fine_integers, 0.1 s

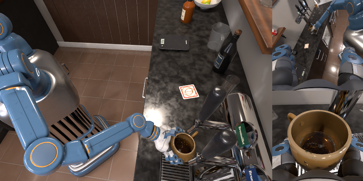R 403 -683 1031, 50 -70 -50, -82 -58 0, 105, tips 0 -65 117, 15 61 118, -16 65 118. L 390 63 1504, -10 -84 -54, -85 35 -38, 115, tips 0 72 116, 15 -71 117, -15 -71 117. Camera 177 -756 1715, 30 50 -81, 80 -59 -6
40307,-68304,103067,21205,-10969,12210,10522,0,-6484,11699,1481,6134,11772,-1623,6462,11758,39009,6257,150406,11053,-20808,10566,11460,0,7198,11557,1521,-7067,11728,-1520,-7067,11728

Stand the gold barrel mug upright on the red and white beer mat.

41333,-67558,103385,21272,-10769,12370,9069,0,-4068,12005,1552,3934,11947,-1363,4162,12055,38936,6358,150418,11051,-20809,10580,11460,0,7198,11557,1521,-7068,11728,-1520,-7068,11728
